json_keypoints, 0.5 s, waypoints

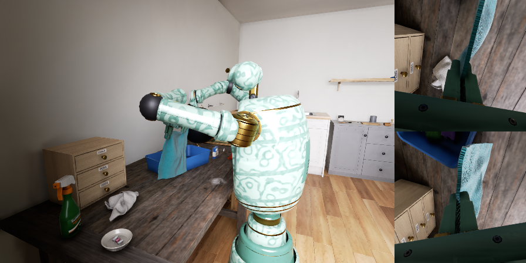R 497 -100 301, 36 12 -93, -88 -30 -38, 3. L 495 74 300, 33 -8 -94, -94 -1 -33, 3. Base. Camera -97 981 539, 42 -89 -19, -91 -42 0
{"right": {"points": [453.8, -114.4, 412.3, 507.1, -97.1, 305.6, 487.1, -103.9, 296.9]}, "left": {"points": [455.0, 84.1, 413.2, 483.7, 74.4, 296.5, 505.6, 74.6, 304.2]}, "base": [0.0, 0.0, 0.000]}

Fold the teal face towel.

{"right": {"points": [453.8, -114.0, 412.2, 507.5, -97.0, 305.6, 486.9, -104.1, 296.7]}, "left": {"points": [454.8, 84.5, 413.5, 483.2, 74.7, 296.7, 505.9, 74.8, 304.7]}}
